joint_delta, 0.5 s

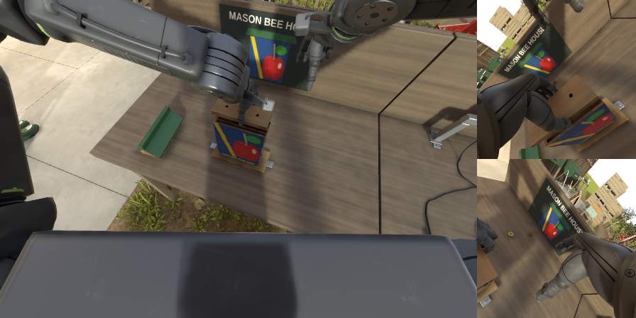R joints 141 44 -125 123 84 -63 78, 483 -148 312, 0 0 -100, 100 0 0, 81, tips 13 -10 103, 20 87 105, 5 89 106, -9 34 60, -18 32 53. L joints 119 23 -112 124 67 -62 89, 435 -17 230, 1 1 -100, -93 37 0, 52, tips 12 -8 104, 18 -73 106, 4 -73 105, -10 -73 102, -23 -69 92. Torso joints 714. Base. Camera 119 0 565, 47 1 -88, 1 -100 0

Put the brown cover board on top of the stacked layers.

Rt500500500i500502499m500500500r500500497l500501498 L476495485504460501522485t500470494i499517498m500511498r500504500l500500500 B500500500
